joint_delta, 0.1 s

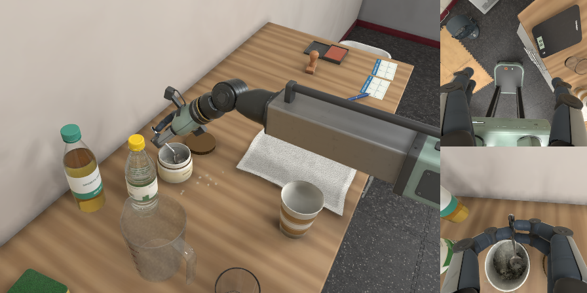R joints 56 85 224 18 -41 68, 539 -817 92, 55 -46 -70, -67 -74 -3, 2, tips 0 -11 130, 12 8 131, -12 8 131. L joints -24 114 172 0 -114 114, 541 -53 325, 0 0 -100, 0 -100 0, 126, tips 0 75 145, 12 -74 147, -12 -74 147. Torso joints 715. Camera 669 -140 712, -29 -66 -69, -93 36 5

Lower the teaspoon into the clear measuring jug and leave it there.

R494508512466450532498t500503498i500497499m500499498
